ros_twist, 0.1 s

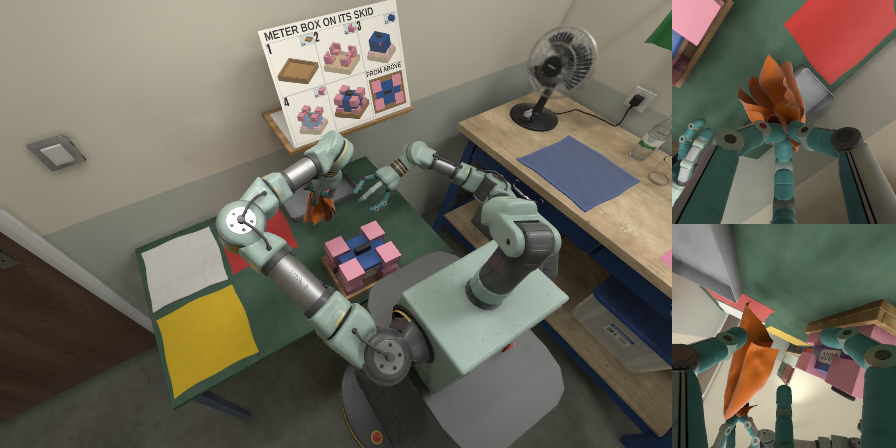R 544 -85 125, 1 84 -54, -100 3 3, 80, tips 0 -48 147, 41 24 147, -41 24 147. L 542 86 272, 37 0 -93, 28 95 11, 1, tips 0 12 145, 6 -3 143, -6 -4 143. Base. Camera -51 368 993, 51 -29 -81, -50 -87 0

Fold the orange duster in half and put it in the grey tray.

right_twist: {linear: {x: 0.000, y: 0.000, z: 0.000}, angular: {x: 0.00, y: 0.00, z: 0.00}}
right_gripper: {position: 0.080}
right_thumb: {thumb_x: 0.000, thumb_y: 0.000, thumb_z: 0.000}
right_index: {index_x: 0.000, index_y: 0.000, index_z: 0.000}
right_middle: {middle_x: 0.000, middle_y: 0.000, middle_z: 0.000}
left_twist: {linear: {x: 0.000, y: 0.000, z: 0.000}, angular: {x: -0.13, y: -0.03, z: 0.41}}
left_gripper: {position: 0.017}
left_thumb: {thumb_x: 0.000, thumb_y: 0.000, thumb_z: 0.000}
left_index: {index_x: 0.000, index_y: 0.000, index_z: 0.000}
left_middle: {middle_x: 0.000, middle_y: 0.000, middle_z: 0.000}
cmd_vel: {linear: {x: 0.000, y: 0.000}, angular: {z: 0.00}}
